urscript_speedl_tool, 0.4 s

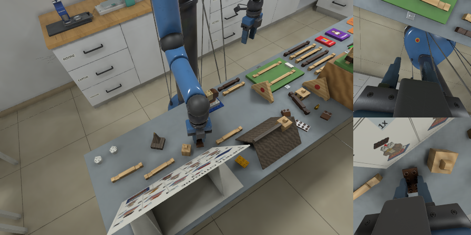R 20 719 412, 0 100 0, -99 0 -10, 25. L 316 599 935, 0 100 0, -79 0 -61, 50. Base. Camera 750, -9 80 59, 99 11 0

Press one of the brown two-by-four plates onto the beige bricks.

speedl(in_tool([-0.064, -0.027, -0.133, 0.00, 0.01, 0.58]), a=5) # right
rq_move(255) # right
speedl(in_tool([0.000, 0.000, 0.000, 0.00, 0.00, 0.00]), a=5) # left
rq_move(120) # left
set_base([0.000, 0.000, 0.000])
